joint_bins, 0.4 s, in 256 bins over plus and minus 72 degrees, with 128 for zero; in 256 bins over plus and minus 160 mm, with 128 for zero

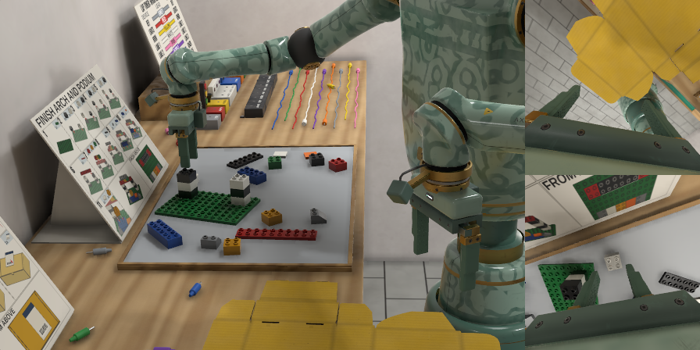R joints 31 51 -19 73 89 -110 67, 454 -512 75, 1 1 -100, -55 -83 -1, 48. L joints 44 75 -54 133 105 -106 88, 318 320 168, 0 0 -100, -1 -100 0, 110. Torso joints 386. Base. Camera 905 1207 736, -32 -87 -37, -93 36 -6

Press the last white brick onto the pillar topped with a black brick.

128 126 128 124 125 132 123 110 128 128 128 128 128 128 128 255 128 128 128 128
